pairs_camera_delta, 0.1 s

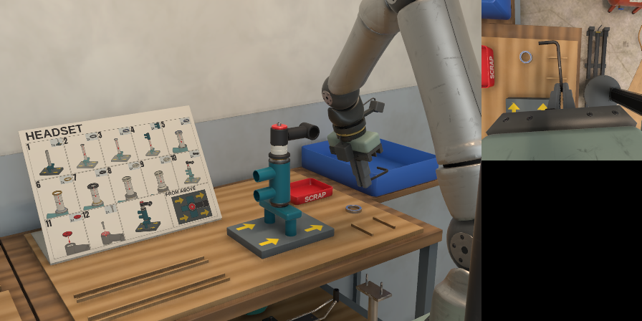R 275 46 1267, 31 85 42, 61 16 -77, 4. Camera 581, -3 -95 -30

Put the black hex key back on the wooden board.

position x=+1 y=+54 z=+16 rotation rx=-0.6 ry=+3.0 rz=+7.6 grip=-4
